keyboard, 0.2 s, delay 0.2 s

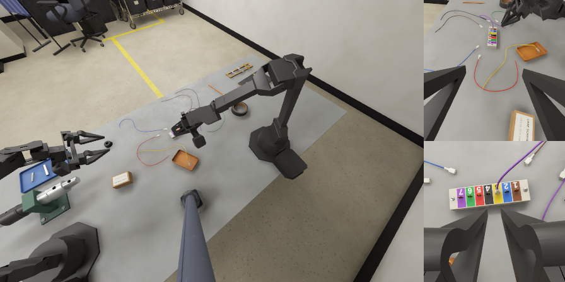R -132 583 414, -30 86 42, 83 2 56, 16. L -408 467 254, 67 54 50, 60 -1 -80, 66. Camera 652, 0 87 50, 100 0 0

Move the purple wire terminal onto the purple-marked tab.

R> a1 f5 w2 i1 q1 x1
